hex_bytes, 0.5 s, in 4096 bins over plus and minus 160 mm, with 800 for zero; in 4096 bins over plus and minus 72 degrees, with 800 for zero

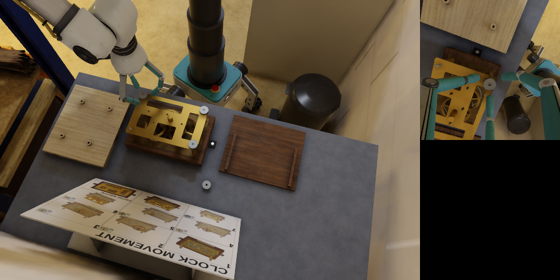R -188 778 459, 0 100 0, 43 0 90, 45, tips 0 -28 199, 27 15 200, -24 14 199. Base. Camera 872, 0 93 38, 100 0 0

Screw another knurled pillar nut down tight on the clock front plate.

8028027E7800800800BC8800800800800800800800800800800800800
